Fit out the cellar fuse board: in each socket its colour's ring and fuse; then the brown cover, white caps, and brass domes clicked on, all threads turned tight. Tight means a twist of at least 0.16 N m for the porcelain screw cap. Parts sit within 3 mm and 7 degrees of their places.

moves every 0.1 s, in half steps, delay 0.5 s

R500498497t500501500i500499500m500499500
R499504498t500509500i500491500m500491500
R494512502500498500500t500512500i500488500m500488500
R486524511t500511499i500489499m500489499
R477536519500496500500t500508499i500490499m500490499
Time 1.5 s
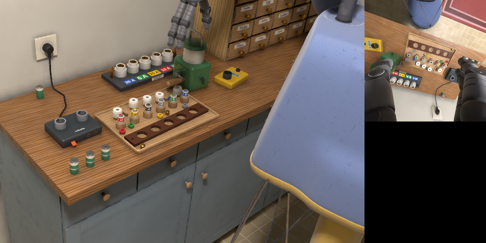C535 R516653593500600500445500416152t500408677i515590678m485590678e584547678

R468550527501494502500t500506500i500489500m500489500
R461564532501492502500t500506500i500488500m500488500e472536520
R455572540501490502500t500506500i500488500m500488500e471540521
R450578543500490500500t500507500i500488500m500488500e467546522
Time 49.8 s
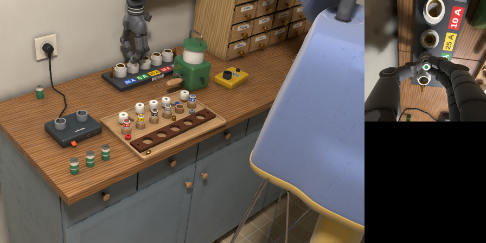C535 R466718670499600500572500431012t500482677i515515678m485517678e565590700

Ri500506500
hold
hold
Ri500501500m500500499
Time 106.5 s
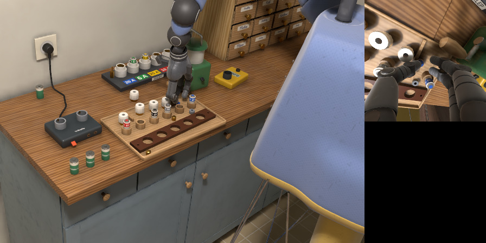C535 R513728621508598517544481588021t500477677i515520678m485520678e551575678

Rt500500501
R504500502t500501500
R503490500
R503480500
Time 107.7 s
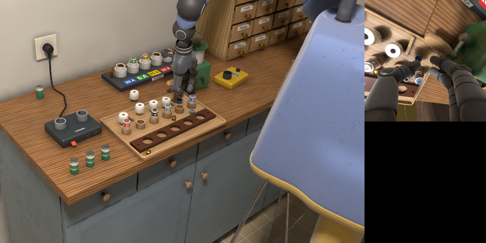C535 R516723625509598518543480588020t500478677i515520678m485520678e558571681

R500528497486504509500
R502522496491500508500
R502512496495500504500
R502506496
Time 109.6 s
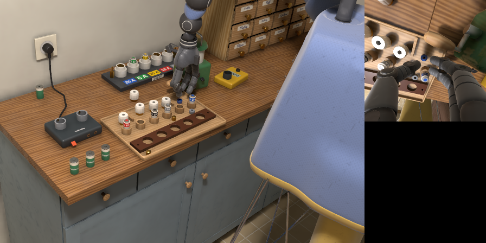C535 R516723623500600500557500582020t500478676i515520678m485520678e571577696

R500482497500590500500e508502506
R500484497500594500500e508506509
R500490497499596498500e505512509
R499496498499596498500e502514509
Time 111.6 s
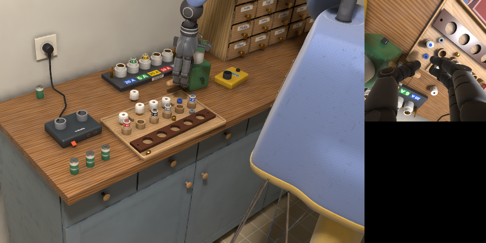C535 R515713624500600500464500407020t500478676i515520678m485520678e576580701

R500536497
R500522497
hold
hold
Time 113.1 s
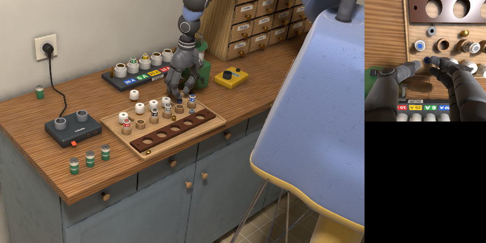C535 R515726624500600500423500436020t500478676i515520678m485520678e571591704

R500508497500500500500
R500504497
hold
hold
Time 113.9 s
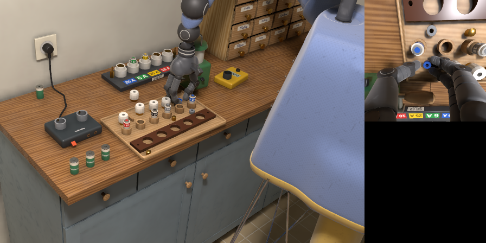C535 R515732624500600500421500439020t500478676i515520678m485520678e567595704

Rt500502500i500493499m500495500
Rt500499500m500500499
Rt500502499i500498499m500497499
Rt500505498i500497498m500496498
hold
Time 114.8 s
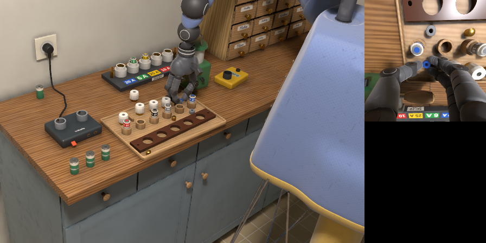C535 R515732624500600500421499439011t500482676i515516679m485515678e568595704

hold
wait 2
Rt500503499m500498499
R500498497i500497499
Rm500499500
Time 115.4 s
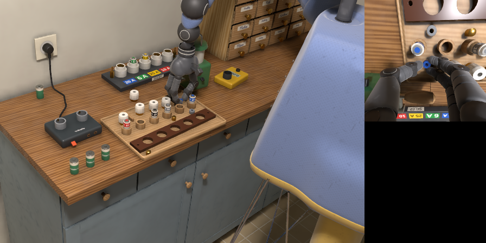C535 R515732624500600500421500439009t500483676i515516678m485513678e567595704

hold
R500496497t500502500
R500494497i500498500
R500492497
R500492497
R502490496
R502488496
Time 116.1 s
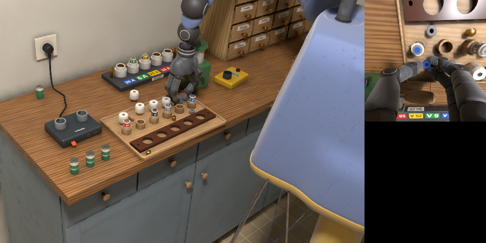C535 R515732624500600500421500439009t500483676i515516678m485514678e567595704

R500488497
R500492497
hold
hold
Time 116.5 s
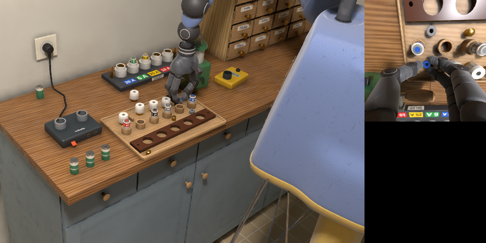C535 R515731624500600500421500439010t500483677i515517679m485514678e568594704

R500484497
R500466497
R500438497
R499420498e535448495
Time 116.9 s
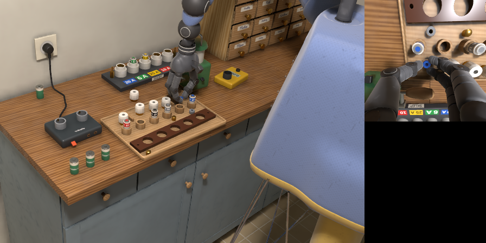C535 R515730624500600500421500439010t500483677i515517679m485514678e569593703

R485422507500492500500
R467440517502482499500
R440466534502470499500
R416484548500458500500e491498492
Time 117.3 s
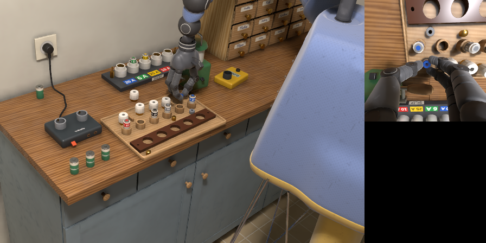C535 R515725624500600500421500439010t500483677i515517679m485514678e570591703

R400496558500446500500e481500487
R396496562501436502500e472498482
R395496561501430502500e465498477
R395496561501430502500e460498473
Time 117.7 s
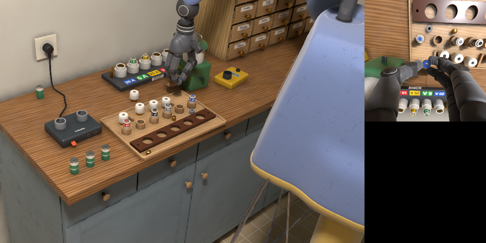C535 R508711628500600500429500430010t500483677i515517679m485514678e575581701

R393498562501432502500e455498467
R395496561503434503500
R402496557503442503500
R413498551503454503500
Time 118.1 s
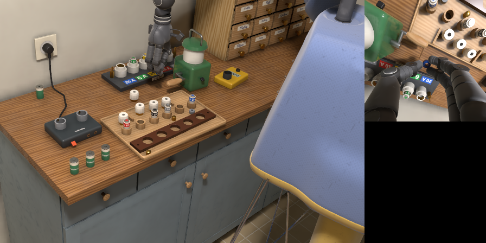C535 R489711639501600499460500408010t500483677i515517679m485514678e572581699

R435506538503468503500e464508475
R461514522503480503500
R484520508503490503500
R496520501
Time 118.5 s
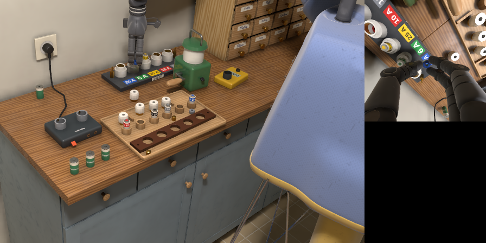C535 R467711652501600499507499400010t500483677i515517679m485514678e562580692

R500514497
R500506497
hold
hold
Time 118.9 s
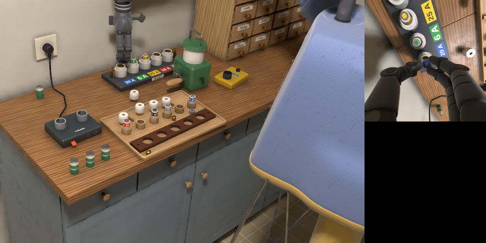C535 R455713660501600500528500404010t500483677i515517679m485514678e555581686

hold
hold
hold
R501506494
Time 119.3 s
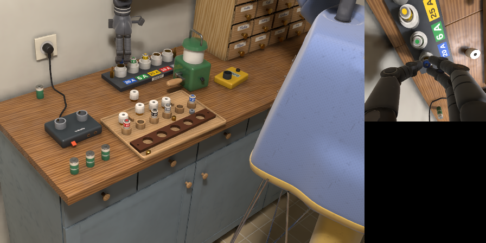C535 R455716660500600500528500404010t500483677i515517679m485514678e554583686

R501512494
R499512496
R500508497
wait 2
R500496497
hold
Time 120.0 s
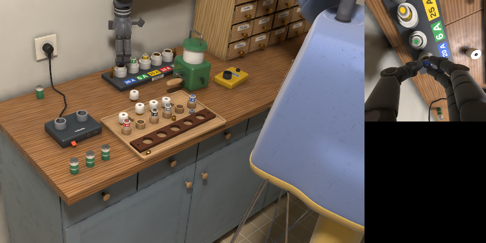C535 R455718659500600500528500404010t500483677i515517679m485514678e553584687

Ri500498499m500499500
Rt500501500i500499500m500499500
Rt500499500i500501500m500501500e496518508
Rt500498500i500502500m500502500
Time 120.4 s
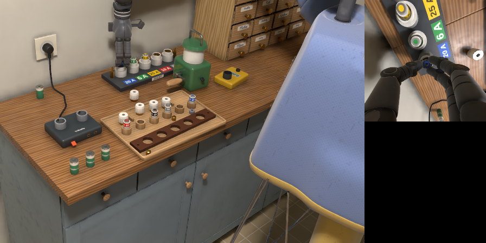C535 R455719659500600500528500404010t500483677i515517679m485514678e553585687

Rt500496500i500504500m500504500
Rt500493500i500507500m500508500
Rt500493500m500509500
hold
hold
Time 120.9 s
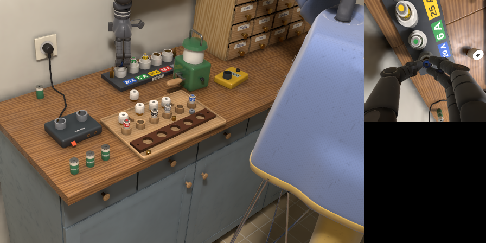C535 R455719659500600500528500404011t500482677i515517679m485514678e553586688

hold
R500494497
R500484497e501512507
R501472494e504508507
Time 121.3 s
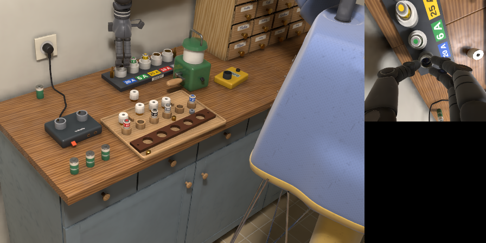C535 R455719659500600500528500404024t500476677i515523679m485521678e553586688

R504472483500498500500
R508476465500496500500
R511486434500492500500
R512494407500490500500
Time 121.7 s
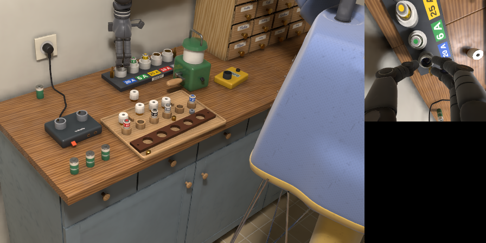C535 R455718659500600500528500404028t500474677i515524679m485525678e553586688

R517498388502486499500e471492467
R519498378502480499500e465490461
R520496373499476498500e466490458
R523500373499474498500e463494458
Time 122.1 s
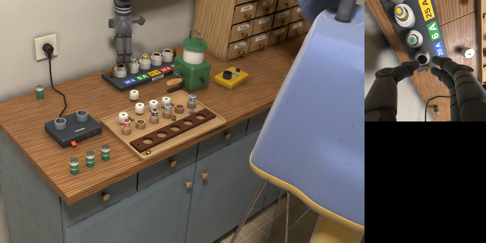C535 R456713653499600500531500405028t500474677i515524679m485525678e553585688

R521500374499472498500e462494454
R521498374500470500500e461494449
R521498374500470500500e460496445
R521498374499474498500e459496443
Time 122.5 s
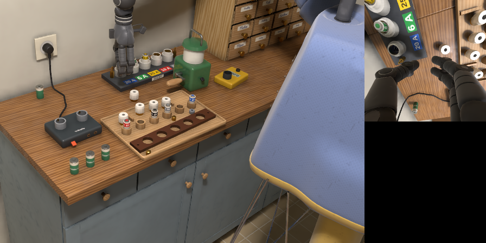C535 R459713632500600501541501409028t500474677i515524679m485525678e549583682

R521502374497478500500e456502440
R519506378498482501500e458504439
R517514395500486500500
R514520416499490498500
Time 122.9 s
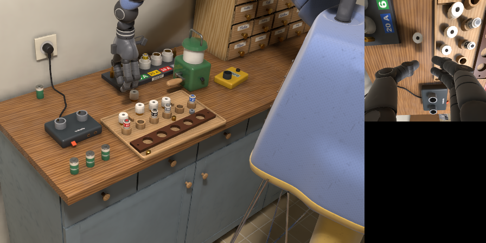C535 R464713603500600501561501421028t500474677i515524679m485525678e539579668

R510520446499494498500
R504516471
hold
hold
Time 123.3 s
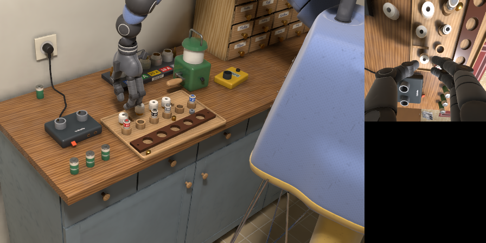C535 R468714581499600501571501429028t500474677i515524679m485525678e533579658

R502498499
hold
hold
hold
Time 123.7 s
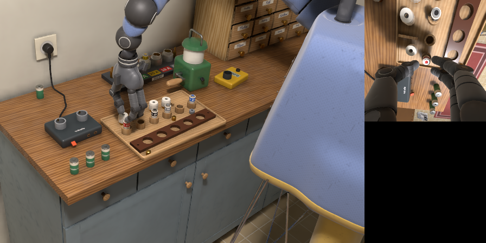C535 R469718571500600500573500432028t500474677i515524679m485525678e527582650

hold
R502506499
R502512499
R500520497
R500524497
R500522497
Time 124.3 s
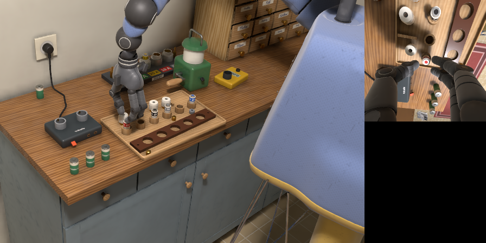C535 R469718571500600500573500432028t500474677i515524679m485525678e526582650

R500516497
R500510497
hold
hold
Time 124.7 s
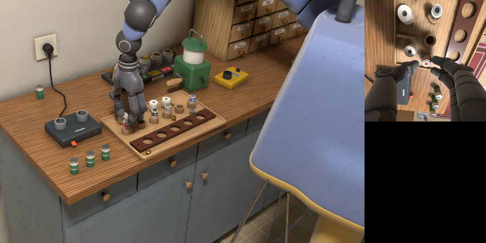C535 R470722571500600500573500432028t500474677i515524679m485525678e526584651

hold
Rt500506500i500494500m500494500
hold
Rt500506500i500494500m500494500
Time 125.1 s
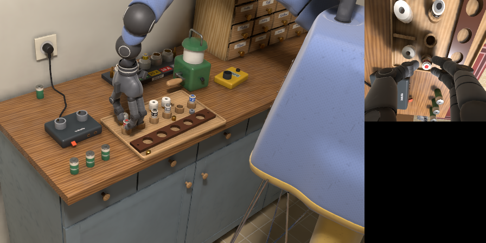C535 R470725571500600500573500432028t500474677i515524679m485525678e524587651

Rt500506500i500493500m500494500
Rt500506500i500493500m500494500
Rt500501500i500493500m500494500
Rt500503498i500497498m500497498
Rt500505498i500497498m500497498
R500492497t500506497i500498498e503492500
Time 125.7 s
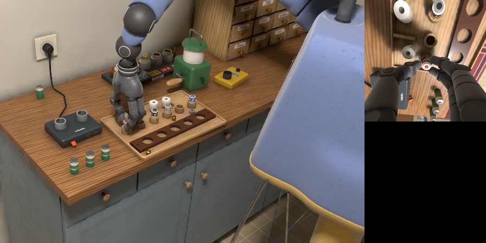C535 R470725571500600500573500432017t500480677i515519679m485519678e524587651

R500476497
R502448499t500505498
R503418500
R506406516e541446515
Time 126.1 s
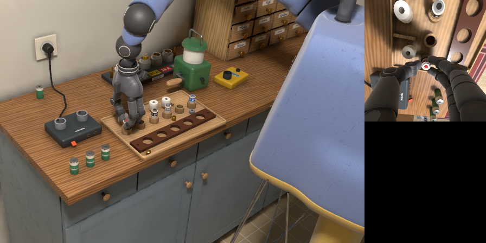C535 R470725571500600500573500432012t500481677i515514679m485516679e524587651

R510418541500498500500e550450529
R513446572e553466552
R517474603e557484572
R518492623e562494581
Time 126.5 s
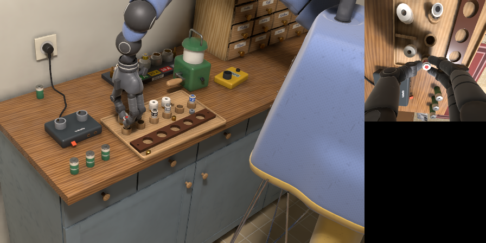C535 R469718571500600500573500432011t500482676i515515678m485517678e528580651

R521498630500498500500
R524498630
R524496630502496499500e567500572
R523496629502496499500e568498564
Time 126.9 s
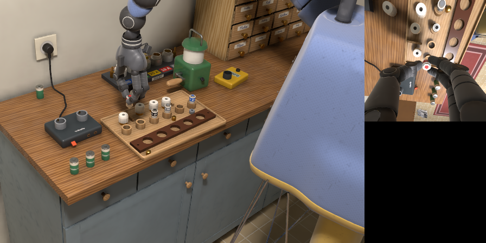C535 R471704579500600500574500433011t500482676i515515678m485517678e536573657

R522496627503496500500e568500561
R523498629503496500500e567506559
R521498630503496500500e566506555
R521498630502496499500e565508550
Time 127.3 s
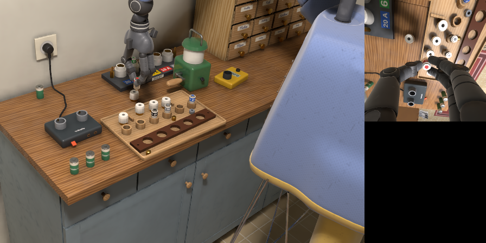C535 R475704606499600499575500433011t500482676i515515678m485517678e550572675

R521496630e564508546
R521496630501498502500e563530557
R521496630501498502500e561544561
R522500624
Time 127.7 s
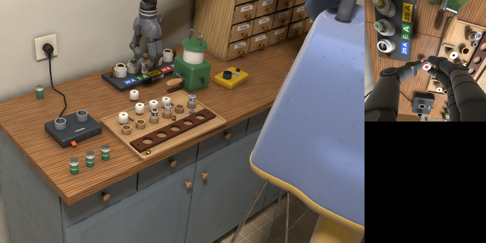C535 R480704638500600500577500436011t500482676i515515678m485517678e569572691

R519498611503498500500
R514502584
R509512552
R503522523e500534518
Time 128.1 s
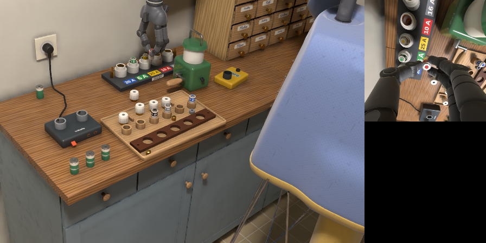C535 R484703662500600499578500438011t500482676i515515678m485517678e580574700

R501526507e494542521
R502522499e493536516
R500510497
hold
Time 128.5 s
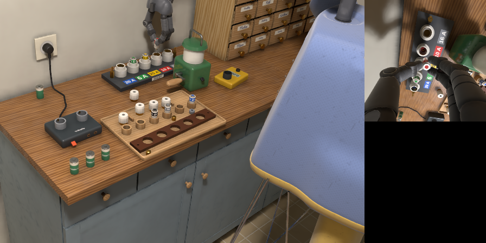C535 R488704686499600499579500439011t500482676i515515678m485517678e590580708

hold
hold
R500498497
hold
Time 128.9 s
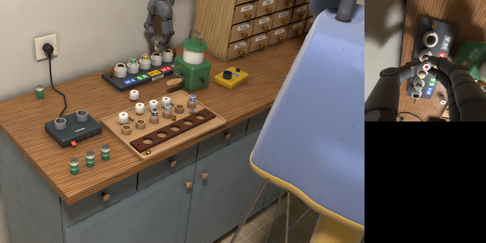C535 R488709690500600500579500439011t500482676i515515678m485517678e590586711

hold
hold
hold
R501504494
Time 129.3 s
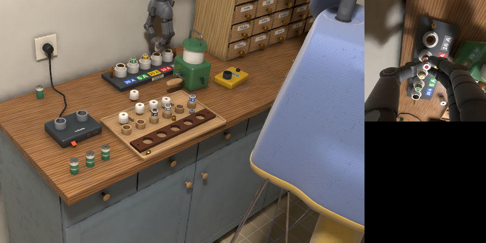C535 R489710689500600500579500439011t500482676i515515678m485517678e590586712

R501514494
R500524497
R500528497
R500526497
R500520497
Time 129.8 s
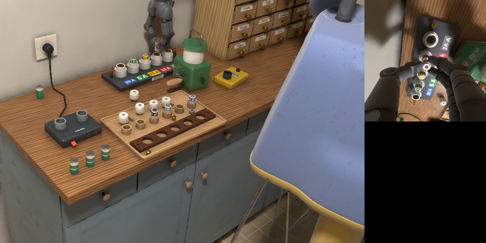C535 R488710690500600500579500439011t500482676i515515678m485517678e590586712

R500510497
hold
R502498496
hold
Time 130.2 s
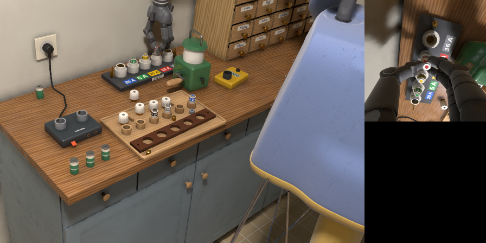C535 R488716689500600500579500439011t500482676i515515678m485517678e589589712

hold
hold
Rt500502499i500498499m500498499
Rt500501500i500499500m500499500
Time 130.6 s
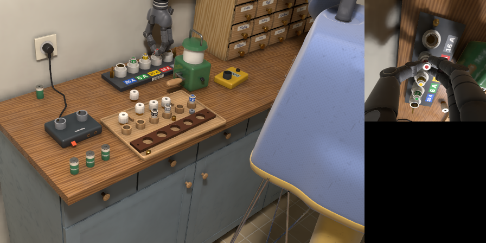C535 R488718689500600500579500439011t500482676i515515678m485517678e588591713

Rt500498500i500502500m500502500
Rt500497500i500503500m500503500
Rt500496500i500504500m500504500
Rt500493500i500508500m500507500
Rt500495500m500505500
hold
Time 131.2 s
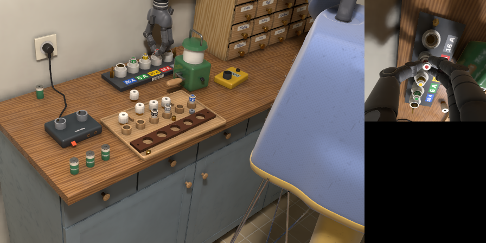C535 R488718689500600500579500439012t500482676i515516678m485517678e588591713

hold
hold
R500488497
R500474497
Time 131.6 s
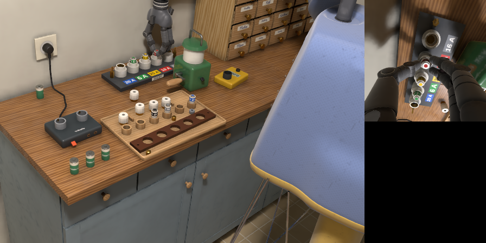C535 R488718689500600500579500439024t500476677i515522679m485523678e588591713

R501460492
R501454479500502500500
R499454454500508500500e493476485
R497458427500512497500
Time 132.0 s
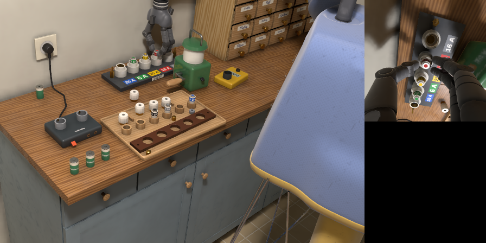C535 R489718689500600500579500439028t500474677i515525679m485524678e588591713

R498466403500514497500
R506478384500516500500
R522488379500512500500e477492485
R539494380499502498500e483490486
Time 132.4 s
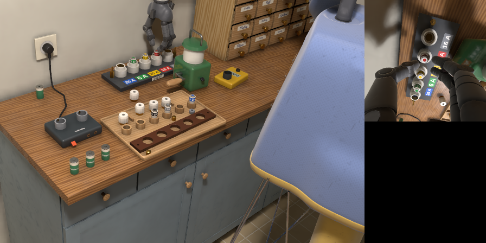C535 R488710685499600500578501437028t500474677i515525679m485524678e589586711

R554498386499494498500e491492492
R568504390499488498500e499494498
R577510395497482500500e499498498
R582518402499480498500e496504501
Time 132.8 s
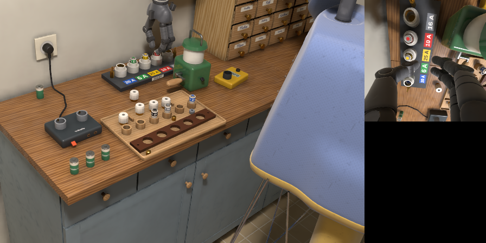C535 R489705666500600501571501430028t500474677i515525679m485524678e585584708

R582526407499480498500e489508499
R581536413499482498500e480514498
R570540425499484498500e476518499
R554540443499488498500e474522500
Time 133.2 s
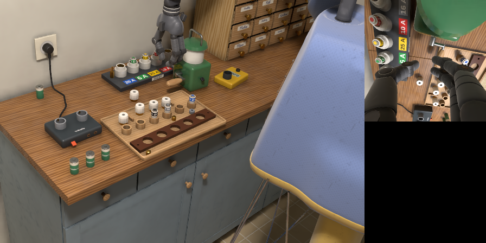C535 R501705643500600501575501434028t500474677i515525679m485524678e582580705

R536534462499492498500e480524504
R522524479e489520506
R510514490499498498500e496516508
R503504495e502508506
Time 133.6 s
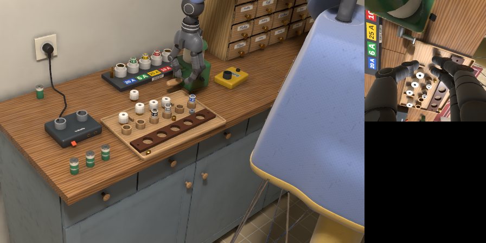C535 R518711625499600501583501444028t500474677i515525679m485524678e579580703

Re505504506
hold
hold
hold
